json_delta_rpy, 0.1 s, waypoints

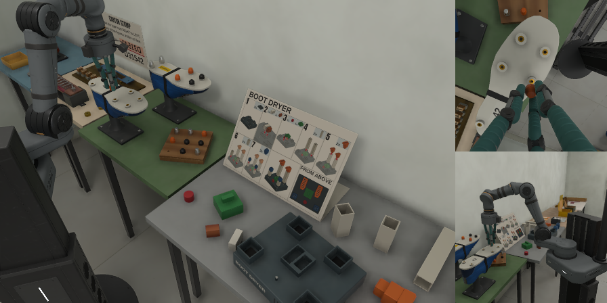R 419 -309 291, -1 0 -100, -97 -24 1, 22. Base. Camera -899 -469 992, 75 -16 -65, -24 -97 -4

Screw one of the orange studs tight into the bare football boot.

{"arm": {"position": {"x": -0.9, "y": 1.6, "z": -24.2}, "rotation": {"roll": -0.2, "pitch": -0.3, "yaw": 8.4}, "grip": 0.14}, "base": {"forward": 0.4, "left": 0.1, "turn_left": 0.0}}
